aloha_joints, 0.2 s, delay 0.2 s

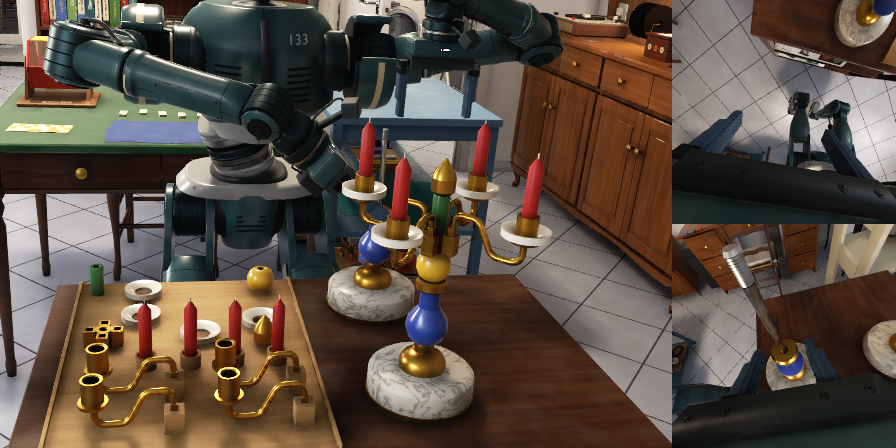R joints 100 16 -104 82 -47 39 -44, 496 124 164, -1 76 -65, 100 1 0, 56. L joints 136 77 -99 135 -56 107 -117, 260 282 252, 0 0 -100, 0 -100 0, 110. Torso joints 321. Base. Camera 1524 -162 543, -91 21 -36, 19 98 7
[2.379, 1.336, -1.724, 2.351, -0.976, 1.876, -2.046, 1.00, 1.743, 0.272, -1.807, 1.429, -0.813, 0.679, -0.763, 0.51, 0.321, 0.000, 0.000, 0.000]

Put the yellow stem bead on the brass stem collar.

[2.378, 1.338, -1.724, 2.352, -0.977, 1.875, -2.047, 1.00, 1.782, 0.450, -1.833, 1.575, -0.832, 0.726, -0.776, 0.51, 0.321, 0.000, 0.000, 0.000]
